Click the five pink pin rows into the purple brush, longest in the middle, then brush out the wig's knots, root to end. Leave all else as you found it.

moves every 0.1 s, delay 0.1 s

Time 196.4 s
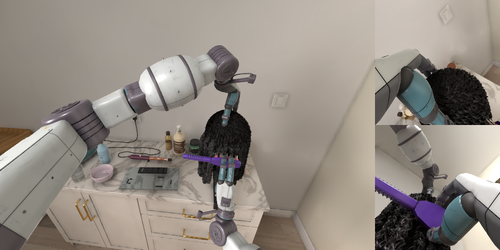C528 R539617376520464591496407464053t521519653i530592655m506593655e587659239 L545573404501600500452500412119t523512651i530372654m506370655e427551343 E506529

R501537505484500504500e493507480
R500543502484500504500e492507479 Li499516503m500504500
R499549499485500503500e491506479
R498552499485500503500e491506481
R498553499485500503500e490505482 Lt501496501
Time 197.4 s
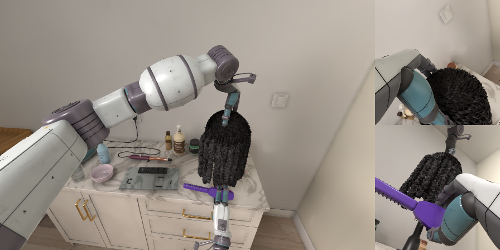C528 R539665374522515596507401514053t521519653i530592655m506593655e579665219 L545573404500600500453500412119t523513651i530372654m506370654e427551343 E506529

R492473467501501500500 L497511499499493501500
R494455482504501499500 L497511500499492501500
R496449495505502499500 L497511500499492501500
R497446501505502499500e494501503 L497511500499492501500
R497446501505502499500e495501505 L497511499499492501500
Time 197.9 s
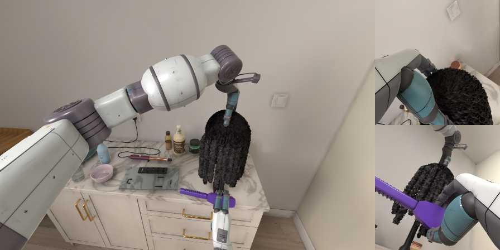C528 R535651361524516596507401515053t521519653i530592655m506593655e577665206 L545573404501600500462500407119t522512651i530372654m506370654e429550343 E506529

R496445501505502499500 L497511499499494501500
R496446501505502499500 L497511499499495501500
R496446501505502499500 Li497516503
R497446501505502499500e490503512
R497446501505501499500e501500520
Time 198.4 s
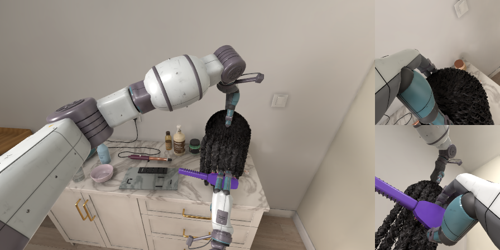C528 R533623361527508596506400507053t521519653i530592655m506593655e571667208 L545573404501600500470500405119t522512651i530372654m506370654e430550343 E506529

R497446501505501498500e507499526
R497446502505502498500e503499527
R497451505505502499500e508497533
R501467516e511495535 Lm500504502
R506488526
